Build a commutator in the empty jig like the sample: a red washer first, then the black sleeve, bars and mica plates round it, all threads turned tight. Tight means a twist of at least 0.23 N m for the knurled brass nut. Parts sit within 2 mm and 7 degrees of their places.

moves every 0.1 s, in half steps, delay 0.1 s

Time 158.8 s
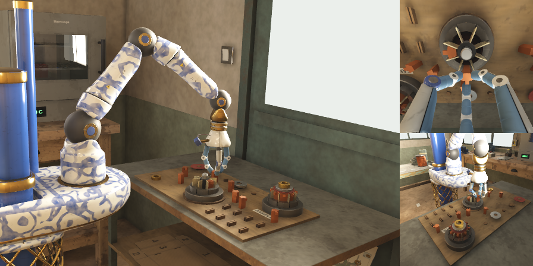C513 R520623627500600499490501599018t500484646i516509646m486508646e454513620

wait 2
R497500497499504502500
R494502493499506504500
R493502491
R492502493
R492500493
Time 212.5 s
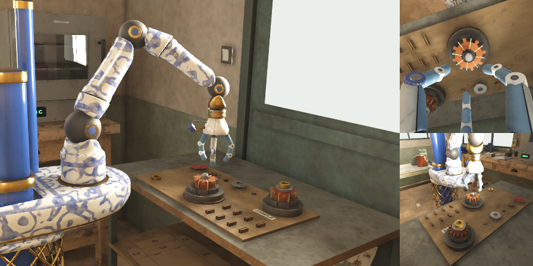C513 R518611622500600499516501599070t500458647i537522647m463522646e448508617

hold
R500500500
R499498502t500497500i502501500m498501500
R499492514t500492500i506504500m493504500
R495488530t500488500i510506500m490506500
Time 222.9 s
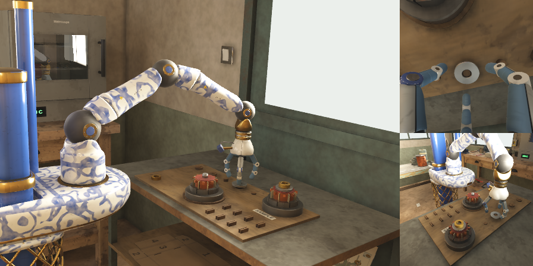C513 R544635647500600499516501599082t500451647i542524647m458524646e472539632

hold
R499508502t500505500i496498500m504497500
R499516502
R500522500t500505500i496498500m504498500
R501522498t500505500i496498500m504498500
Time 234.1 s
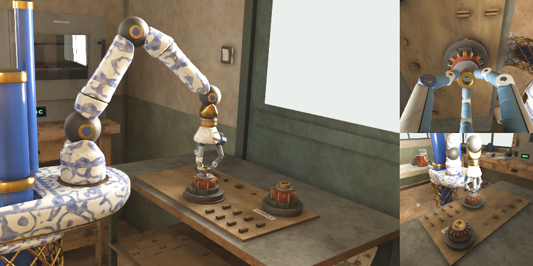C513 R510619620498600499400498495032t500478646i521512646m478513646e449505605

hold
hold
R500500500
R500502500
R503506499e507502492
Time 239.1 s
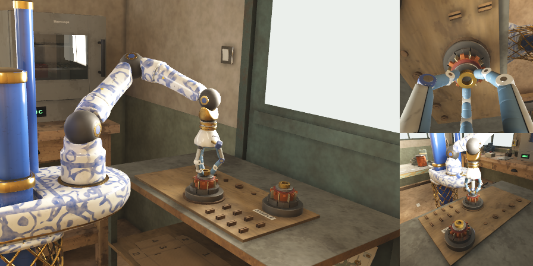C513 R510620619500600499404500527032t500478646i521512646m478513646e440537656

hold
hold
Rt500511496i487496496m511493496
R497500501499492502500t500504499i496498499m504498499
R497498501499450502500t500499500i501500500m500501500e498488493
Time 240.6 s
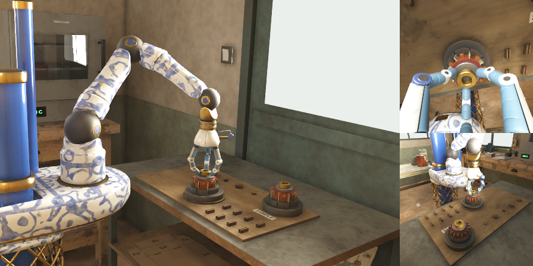C513 R510621619500600499509499400044t500470646i526515646m474515646e441518638

R500500500500380500500
R501498498500382500500
R498498499500382500500e508480462
R498500499499380502500
R500500500499380502500
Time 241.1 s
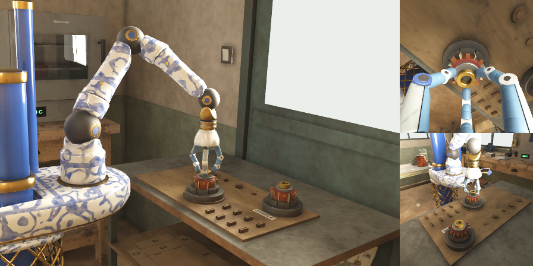C513 R510621620500600499593499462045t500470647i526515646m473516647e443511627

R502500501502382501500
R500500500502380501500
R498500499499380502500
R500498500500380500500
R500498500500380500500e506494474
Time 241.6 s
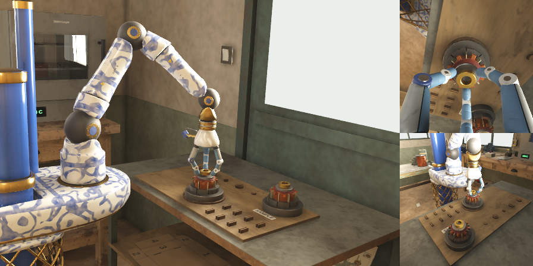C513 R510621620500600499583501556045t500470647i526515646m473516647e446508619

R500498500500382500500
R500500500499382502500
R501500498499382502500
R501500498500380500500
R500500500500380500500
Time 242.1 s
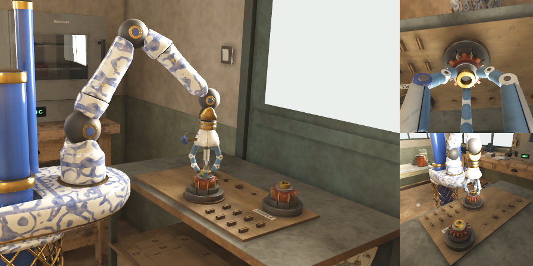C513 R510621620500600498477501597045t500470647i526515646m473516647e448506610

R500500500499380502500
R500500500499380502500e507498483
R500498500502382501500
R500498500502388501500
R500500500500430500500
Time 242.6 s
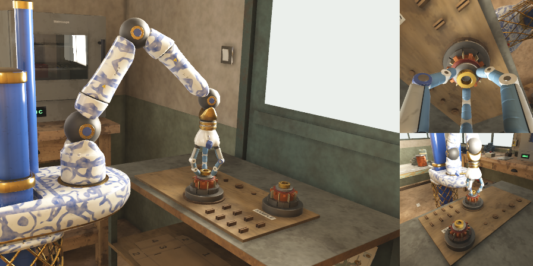C513 R510621620500600499403500525045t500470647i526515646m473516647e450506604

R500500500500474500500
hold
hold
R498500499500500500500t500503500i498499500m502498500
Rt500505500i496498500m504497500
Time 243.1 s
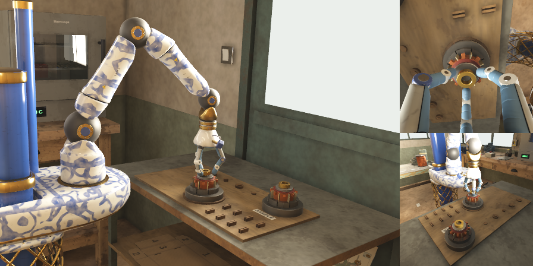C513 R510621620500600499400500504045t500470647i526515646m474515647e450506604

Rt500505500m504497500
R500500500502508501500t500505500i496498500m505498500
R500502500500548500500t500499500i496498500m505498500
R500502500500592500500t500499500i496498500m505498500
R500500500500614500500t500505499i497498499m504496498
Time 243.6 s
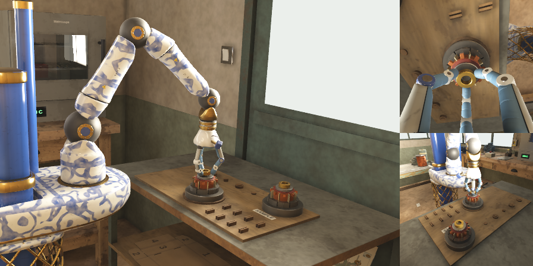C513 R510621620499600499404500526035t500473647i522513647m479514647e450506605

R500500500500618500500t500511496i490494495m510492494
R500500500500618500500t500516494i483491492m516489491e493504529
R500498500500618500500i483491491m517488490
R500498500500620500500
R500498500499618502500m516488491
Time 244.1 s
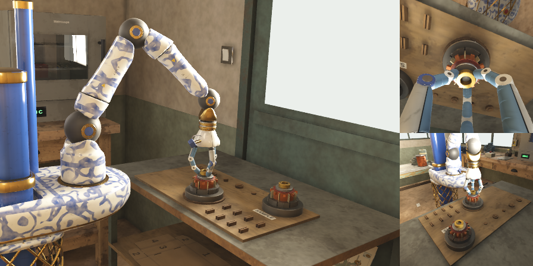C513 R510621620500600499477500597032t500475647i520511646m480514646e448507611

R500498500499618502500i484492492
R500498500498618499500
R498498499498618499500e489508534
R499498497500618500500
R498498499500618500500
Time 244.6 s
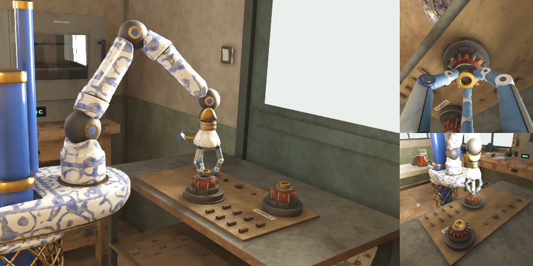C513 R510621620499600499575501566032t500476646i520512646m480514646e446509619

R498498499500620500500
R498498499500620500500e490514537
R498498499500618500500
R498498499498618499500
R498498499498618499500
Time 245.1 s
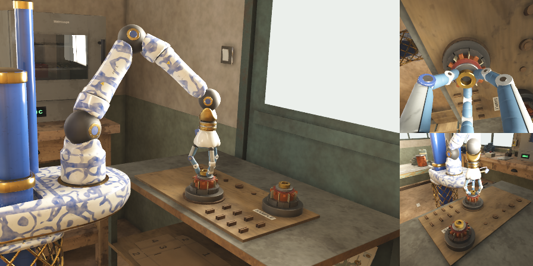C513 R510621619499600499593500463032t500476646i520512646m481514646e444512628

R498498499500618500500e491524544
R498498499500618500500
R498498499500616500500t500514494i483492492m515487491
R498498499500618500500
R498498499499620502500e492536546
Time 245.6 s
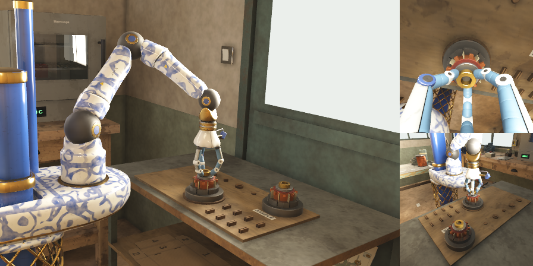C513 R510621619500600499523500403032t500476646i520512646m481514646e442517637

R498498499497620501500
R499498502497618501500
R498498499500618500500
R498498499500618500500e496540537
R500498500498618499500i483493492
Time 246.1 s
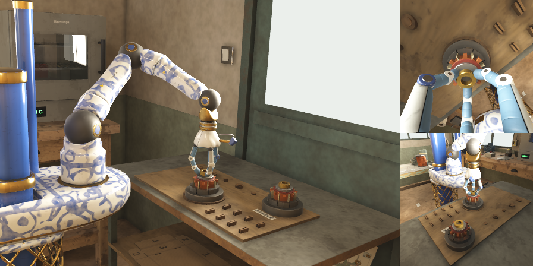C513 R510621619499600500418499443032t500476646i520512646m480514646e440529650

R500498500497618501500
R500498500499610502500
R500498500500570500500e500526517
R500498500500528500500
hold
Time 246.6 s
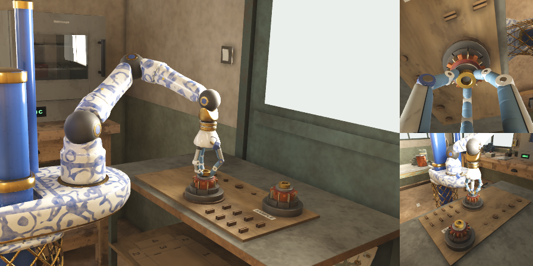C513 R510621619499600499403500522032t500476646i520512646m480514646e440537656

Rt500513495i485494493m514488493
Rt500508497i490496496m509492496
Rt500503499i497499499m503497499
R499498502500492500500t500499500i501500500m500500499
R499498502500452500500t500499500i501500500m499500500
R500498500500408500500t500498500i501501500m499501500
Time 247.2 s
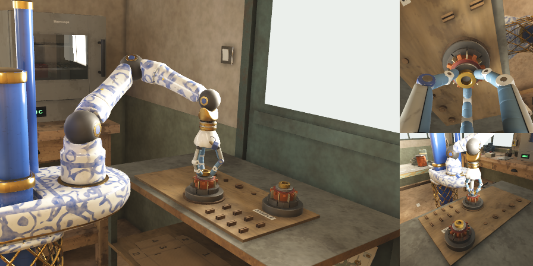C513 R510621619499600499402499519035t500474647i522513646m479514647e440536655

R500498500501386498500t500498500i501501500m498501500e498462473
R500498500501382498500t500496500i503501500m496503500
R498500499500382500500m497502500
R500500500500382500500
R500498500500382500500i502500500m499500500
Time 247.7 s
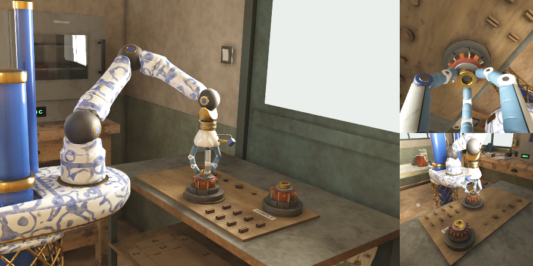C513 R510621619500600499434499425043t500470647i525515647m475517647e441525646

R500498500500382500500m499499500e504466463
R501500498500382500500m498499500
R500500500500382500500
R498498499500384500500
R498498499500382500500
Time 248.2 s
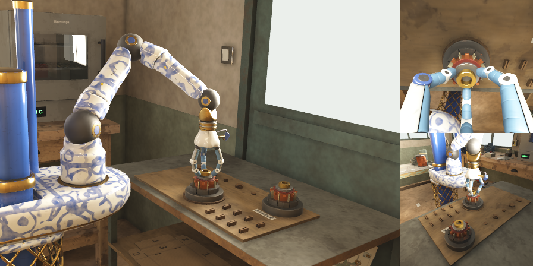C513 R510621619500600499534499406045t500470647i526515647m474516647e442516635

R500500500500382500500
R500500500499382502500e509482465
R500498500499382502500
R500500500500382500500
R500500500502382501500
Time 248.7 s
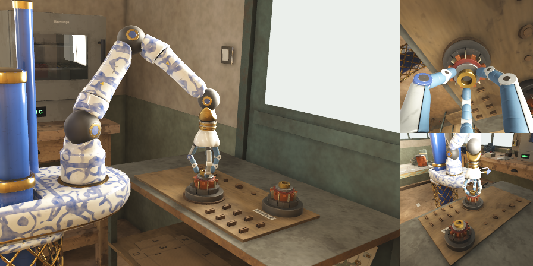C513 R510621620500600498599500487045t500470647i526515647m473516647e444510624

R500498500501382503500
R500498500500384500500e507492472
R500500500500384500500
R500500500500382500500
R500500500500382500500
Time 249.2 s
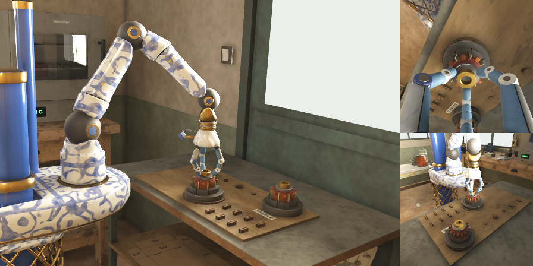C513 R510621620500600499559501581045t500470647i526515647m473516647e446508616

R500500500500382500500
R500498500500382500500
R500498500499382502500
R498500499499384502500
R500500500500382500500e507498483
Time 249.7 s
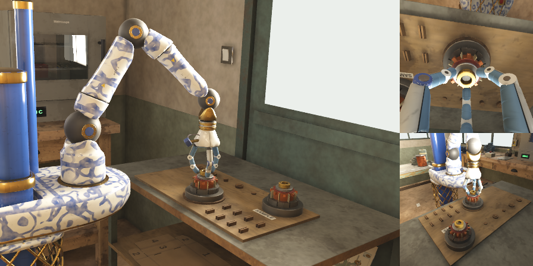C513 R510621620500600499466501594045t500470647i526515647m473516647e448506610

R500500500500382500500
R500500500500382500500
R500500500500390500500
R501498498500430500500
R500498500500474500500
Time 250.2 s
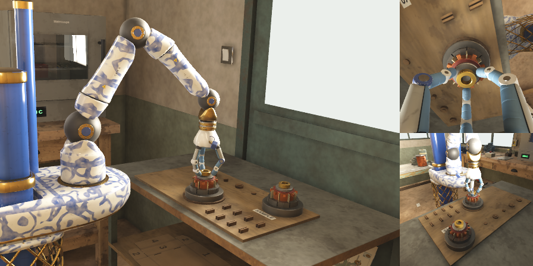C513 R510621620500600499400500510045t500470647i526515647m473516647e450506604

R500500500
hold
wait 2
R500500500502500501500t500505500i496498500m504497500
hold
Rt500505500i496498500m505497500
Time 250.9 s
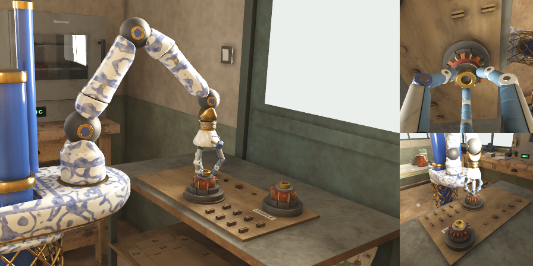C513 R510621620500600499400500505041t500472647i525514647m475515647e450506603

R500500500500508500500t500505500i496498500m505497500
R500500500499548502500t500501500i496497500m505497500
R499500502499592502500t500503499i496498499m504498499
R500500500500614500500t500509496i490495495m510494495
R498500499500618500500t500515494i483492492m515490492
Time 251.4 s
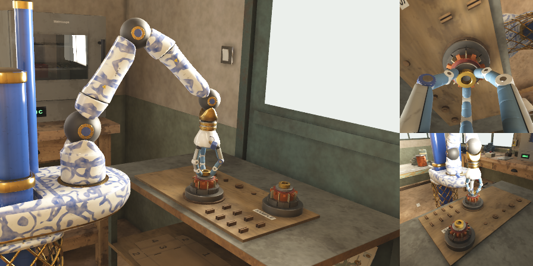C513 R510621620499600499412499548034t500474647i522512647m479513647e450506606

R498500499500618500500t500516493i481491491m516489491e491502529
R500498500498618499500i483491491
R500498500498618499500m517489491
R500498500500618500500i483490491
R498498499500618500500
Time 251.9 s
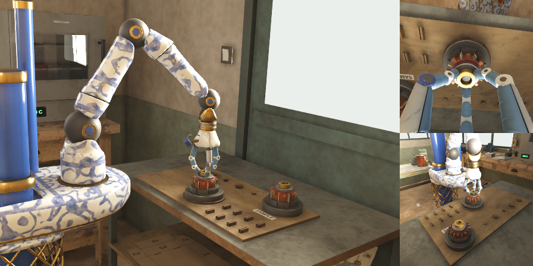C513 R510621620500600499490501599032t500476646i521512646m480512646e448507612

R498498499499618502500
R498498499499620502500e491510535
R500498500500620500500
R499498502500618500500
R500498500500618500500
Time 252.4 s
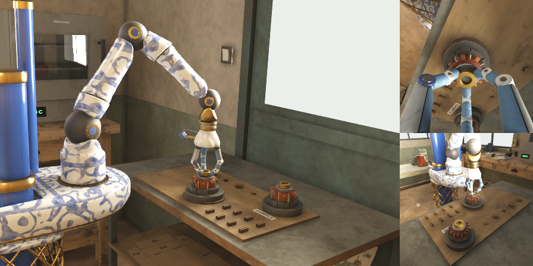C513 R510621619499600499589501546032t500476646i521512646m480512646e446509621

R500498500500618500500
R498498499498620499500e490518541
R500498500499618502500
R499498502500616500500
R500498500500618500500e489524543
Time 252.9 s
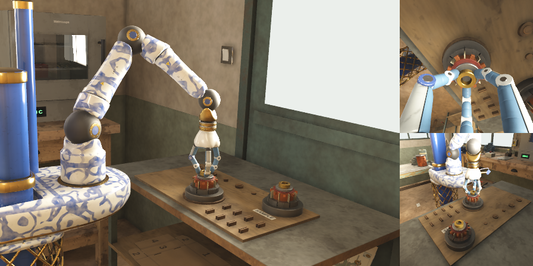C513 R510621619499600499588500453032t500476646i521512646m480512646e444513629

R500498500498618499500
R500498500498620499500
R500498500500618500500
R500498500500618500500e496534543
R500498500500618500500
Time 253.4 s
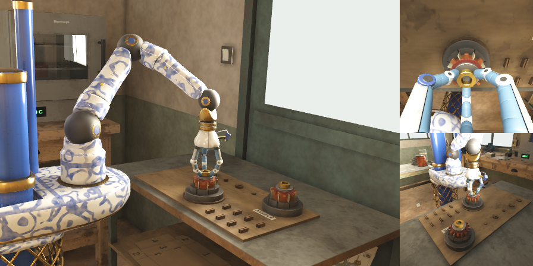C513 R510621619499600499488499401032t500476646i521512646m480512646e441521642

R500498500500618500500
R500498500499618502500e495540539
R500498500499618502500t500514494i483489491m516488491
R500498500498616499500
R498498499498618499500e496542533
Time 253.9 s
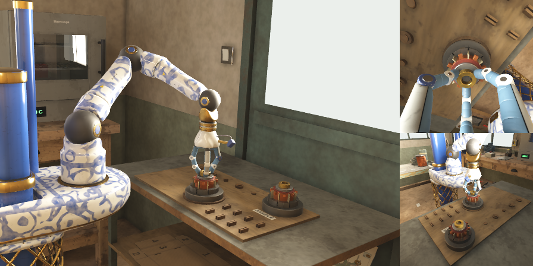C513 R510621619499600500407499464032t500476646i521512646m480512646e440532652

R500498500499610502500
R500498500499570502500
R501498498500528500500
hold
hold
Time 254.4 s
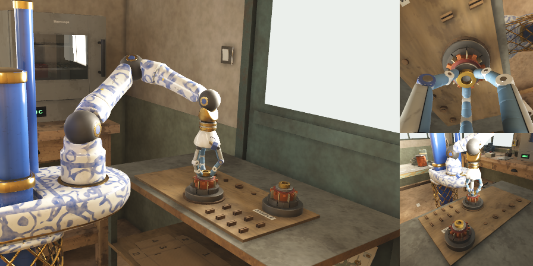C513 R510621619499600499404500527032t500476646i521512646m480512646e441537656

Rt500511496i487492494m511491494
R500498500498492499500t500504498i495497498m504497498
R500498500500452500500t500499500i501500500m499500500
R500498500500408500500t500499500i501500500m499501500e499470480
R501498498500386500500t500498500i502500500m499501500
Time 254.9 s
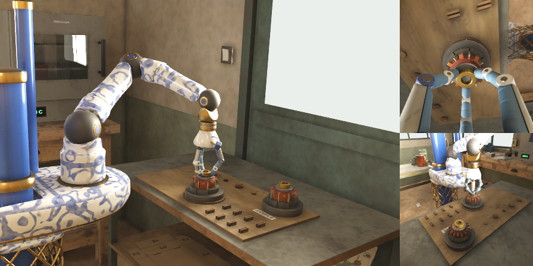C513 R510621619499600499400499504035t500474647i522513647m478512647e440536655

R498500499500382500500t500498500i502501500m499502500
R498500499500382500500t500496500i504502500m497503500e500460468
R500498500500382500500i503502500
R500498500500382500500
R500498500502382501500t500499500e505464461
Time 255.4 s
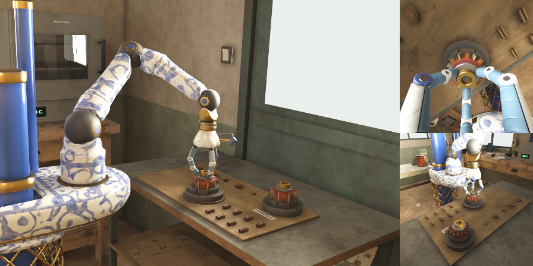C513 R510621619500600499459499409044t500470647i526515647m474515647e441523644

R500500500502382501500m499500500
R500500500500382500500
R500498500500382500500
R500498500500382500500
R500500500500382500500
